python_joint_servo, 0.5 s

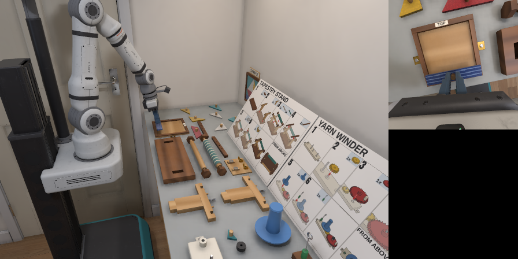R joints -31 6 143 -18 24 56, 362 147 55, 19 -4 -98, -16 -99 1, 10. Torso joints 425. Base. Camera 217 -1078 638, 23 86 -46, 96 -27 -1
arm.servo_j([-0.538, 0.097, 2.494, -0.317, 0.425, 0.983])
arm.gripper.move(0.010)
torso.move(0.425)
base.move(0.000, 0.000, 0.000)

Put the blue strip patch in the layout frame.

arm.servo_j([-0.556, 0.152, 2.484, -0.409, 0.411, 1.076])
arm.gripper.move(0.000)
